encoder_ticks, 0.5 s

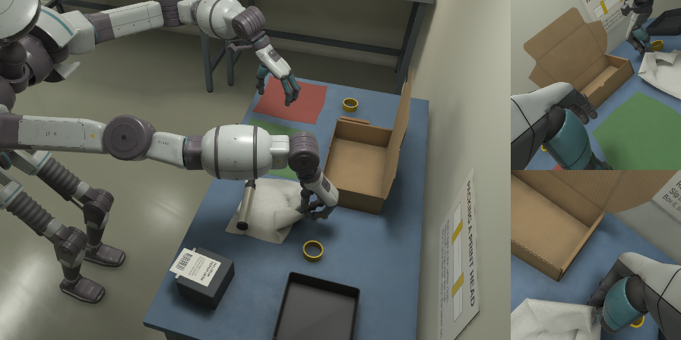R joints 116 -8 -48 9 42 -75 16, 1018 -9 911, -34 -1 -94, 94 -1 -34, 0, tips 17 48 152, 31 60 154, 6 62 154. L joints 105 61 -62 98 72 -70 20, 814 351 1026, 0 -1 -100, -97 26 -1, 86, tips 22 -5 153, 30 -111 155, 6 -112 155. Torso joints 388. Base. Camera 1096 -807 1939, -20 65 -74, 96 29 0
3366,1954,1504,2155,2522,1190,2229,0,17,48,152,31,60,154,6,62,154,3245,2744,1342,3167,2867,1253,2281,86,22,-5,153,30,-111,155,6,-112,155,388,0,0,2048

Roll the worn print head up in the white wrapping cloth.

3378,1965,1368,2164,2657,1192,2240,0,22,61,148,29,51,150,7,58,152,3249,2744,1344,3167,2869,1250,2281,86,22,-5,153,30,-111,155,6,-112,155,384,0,0,2048
